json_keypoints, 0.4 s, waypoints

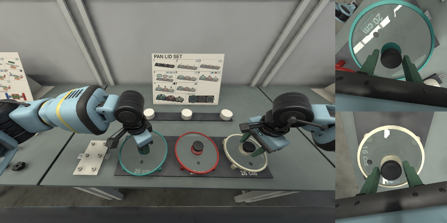R 385 -321 83, 0 0 -100, 96 26 0, 51. L 392 98 82, 0 0 -100, 81 58 0, 52. Base. Head 0 46. Camera 179 0 496, 70 0 -72, 0 -100 0
{"right": {"points": [384.4, -320.4, 203.0, 350.4, -330.1, 83.0, 418.8, -311.4, 83.0]}, "left": {"points": [393.0, 97.9, 202.1, 421.9, 118.7, 82.0, 363.1, 76.9, 82.3]}, "base": [0.0, 0.0, 0.000], "head": [-0.001, 0.802]}

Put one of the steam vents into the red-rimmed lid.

{"right": {"points": [384.4, -321.9, 220.5, 349.8, -331.7, 100.4, 419.4, -312.9, 100.5]}, "left": {"points": [393.0, 97.9, 219.6, 421.8, 118.7, 99.4, 363.1, 77.0, 99.7]}, "base": [-0.1, 0.0, 0.000]}
